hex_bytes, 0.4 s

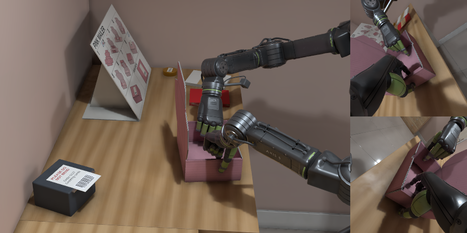R 128 856 1419, -15 99 0, 6 1 -100, 49, tips 15 5 124, 13 95 124, 6 44 73, -10 41 65, -21 39 58. L 143 822 1237, -16 99 5, 14 8 -99, 11, tips 16 -30 124, 15 -69 125, 6 -43 70, -10 -41 62, -22 -40 56. Base. Camera 872, 1 48 88, 100 -3 0

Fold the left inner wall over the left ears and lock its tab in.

8008008008008008008608008008008008008008008008008008008008008008007FC7F07FE7EA805816E61800800800800800800800800800800800800800800800800800800
